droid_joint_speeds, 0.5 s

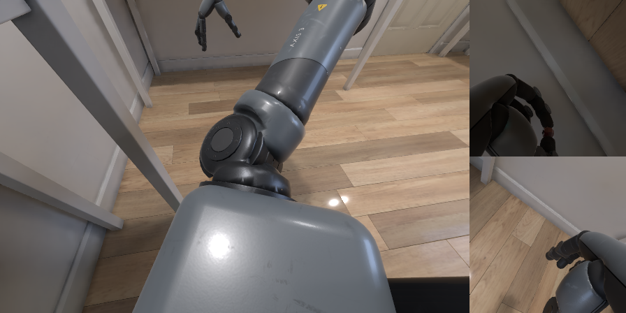R joints 62 138 -79 68 -43 86 112, 253 -681 561, -26 -12 -96, 93 24 -28, 96, tips 17 -13 122, 29 106 123, 6 107 125, -18 107 121. L joints -47 26 -8 118 -69 -32 12, 348 430 172, 36 88 -30, -89 42 19, 2, tips 17 -31 108, 25 -57 109, 6 -44 68, -13 -42 60. Torso joints 12. Base. Head -77 53. Camera 66 -73 759, 13 -59 -80, -98 -22 0

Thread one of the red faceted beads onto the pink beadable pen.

[0.00, 0.00, 0.00, 0.00, 0.00, 0.00, 0.00, 0.00, 0.000, 0.000, 0.000, 0.000, 0.000, 0.000, 0.000, 0.000, 0.000, 0.000, 0.000, 0.000, 0.07, 0.01, -0.03, -0.07, 0.03, 0.56, 0.33, 1.00, 0.000, 0.000, 0.000, 0.000, 0.000, 0.000, 0.000, 0.000, 0.000, 0.000, 0.000, 0.000, 0.000, 0.000, 0.000, 0.000, 0.00, 0.00]
